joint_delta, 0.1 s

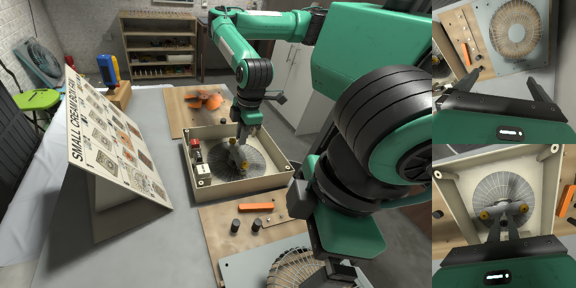R joints 90 16 -95 94 -90 85 -90, 559 18 906, 0 1 -100, 20 98 1, 16. L joints 94 46 -85 78 90 -99 -3, 687 351 1015, 0 1 -100, 57 82 1, 110. Torso joints 588. Base. Camera 874 393 1302, -39 -64 -66, -89 45 8

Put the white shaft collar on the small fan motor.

R496499497498496497499484 B500500500
